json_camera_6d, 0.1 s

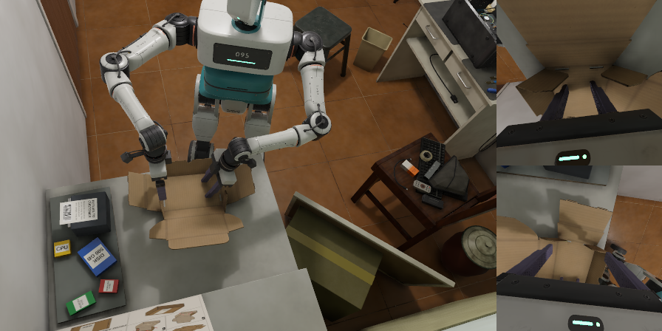R -300 46 1304, -12 47 87, -23 -87 44, 127. L -152 80 1417, -48 51 71, 27 86 -44, 53. Base. Camera 2144, 12 -48 -87
{"right": {"position": [-0.300, 0.046, 1.304], "rotation": [-0.965, 0.148, -0.218, -0.232, -0.869, 0.437], "gripper": 0.127}, "left": {"position": [-0.152, 0.080, 1.417], "rotation": [0.835, 0.019, 0.550, 0.269, 0.857, -0.439], "gripper": 0.053}, "base": [0.000, 0.000, 0.000]}

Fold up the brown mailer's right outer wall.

{"right": {"position": [-0.301, 0.055, 1.308], "rotation": [-0.968, 0.133, -0.211, -0.218, -0.862, 0.458], "gripper": 0.127}, "left": {"position": [-0.149, 0.085, 1.424], "rotation": [0.839, 0.009, 0.544, 0.274, 0.856, -0.438], "gripper": 0.054}, "base": [0.000, 0.000, 0.000]}
